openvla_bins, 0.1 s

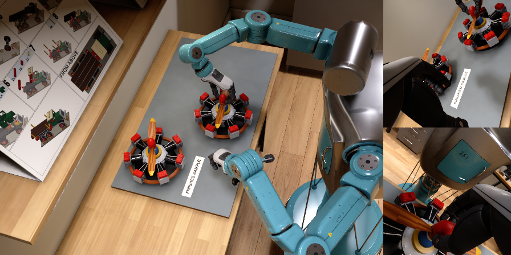R 114 -110 1640, 8 59 80, 89 31 -32, 24, tips 15 27 124, 21 67 125, 4 65 125. L 107 141 1392, 7 59 80, 59 62 -51, 63, tips 15 -8 124, 21 -86 125, 4 -86 126. Base. Camera 1427, -7 -59 -81

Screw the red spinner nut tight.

128 128 128 128 128 128 52 128 129 128 128 129 128 128 129 128 128 128 128 128 128 128 167 128 128 128 128 128 128 128 128 128 128 128 128
